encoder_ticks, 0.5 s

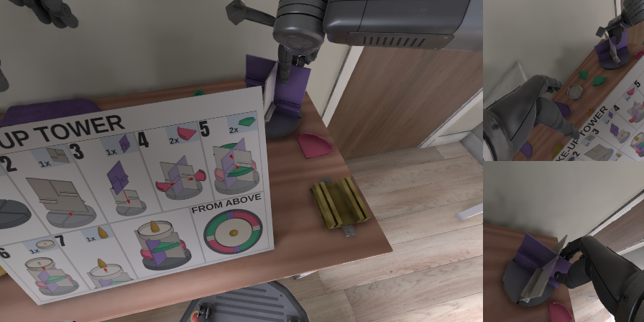R joints 119 18 -106 93 64 -76 94, 603 -30 153, 13 2 -99, 97 -21 12, 27, tips 15 26 125, 23 68 126, 7 68 126, -10 40 71, -21 38 58. L joints 17 123 38 124 116 -78 50, 349 261 348, 0 0 -100, -100 0 0, 96, tips 15 12 123, 21 -106 124, 4 -106 125, -13 -107 122, -28 -104 102. Torso joints 185. Base. Head 7 48. Camera 148 12 473, 53 8 -84, 12 -99 -2
3407,2247,839,3103,2778,1186,3114,27,15,26,125,23,68,126,7,68,126,-10,40,71,-21,38,58,2238,3447,2482,3461,3368,1164,2619,96,15,12,123,21,-106,124,4,-106,125,-13,-107,122,-28,-104,102,185,0,0,2048,2130,2596

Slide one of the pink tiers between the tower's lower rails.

3479,2417,872,3225,2845,1254,2912,28,15,26,125,23,68,126,7,68,126,-10,41,68,-21,39,59,2239,3448,2482,3461,3369,1164,2619,96,15,12,123,21,-106,124,4,-106,125,-13,-107,122,-28,-104,102,185,0,0,2048,2130,2596
